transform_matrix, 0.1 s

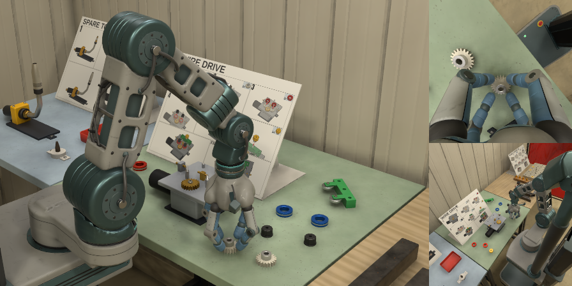R 342 -191 868, 0 0 -100, -11 99 0, 39, tips 0 -29 157, 29 0 157, 0 29 157, -29 0 157. Base. Camera -474 -1022 1631, 62 66 -42, 73 -68 -1
matrix: -0.994 -0.105 -0.003 0.342 -0.105 0.994 0.002 -0.191 0.003 0.002 -1.000 0.868; gripper: 0.039; thumb: 0.000 -0.029 0.157; index: 0.029 0.000 0.157; middle: 0.000 0.029 0.157; ring: -0.029 0.000 0.157
base: 0.000 0.000 0.000

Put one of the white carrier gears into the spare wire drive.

gripper: 0.030; thumb: 0.000 -0.025 0.157; index: 0.024 0.000 0.157; middle: 0.000 0.024 0.157; ring: -0.024 0.000 0.157
